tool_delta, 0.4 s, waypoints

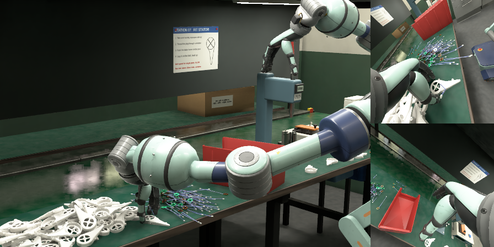R 295 169 1653, 0 100 0, -68 0 73, 96, tips 15 -12 123, 21 106 124, 4 106 125, -13 107 122. L -98 519 1328, 0 100 0, -34 0 -94, 47, tips 15 -16 124, 23 -78 125, 6 -77 125, -10 -40 66. Camera 539, 0 20 98, 100 0 0

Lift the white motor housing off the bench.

R500500500500500500500 L501500505499500500501t500500500i500500500m500500500r500500501
